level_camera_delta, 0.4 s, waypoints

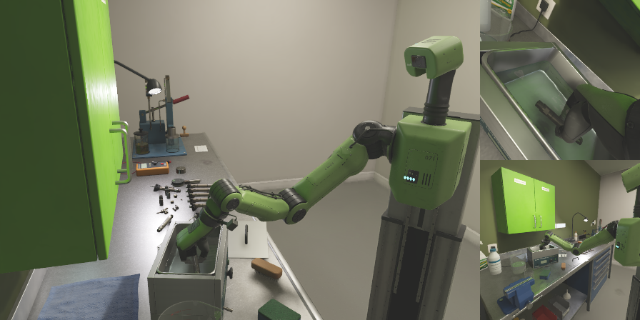R -118 601 850, 7 99 13, -97 10 -23, 4, tips 15 33 124, 16 58 126, 7 45 63, -10 43 56. Camera 701, 0 33 94, 100 -1 0

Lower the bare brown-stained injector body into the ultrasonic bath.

R500515500500500500496t503530488i505472485m500500500r500500500
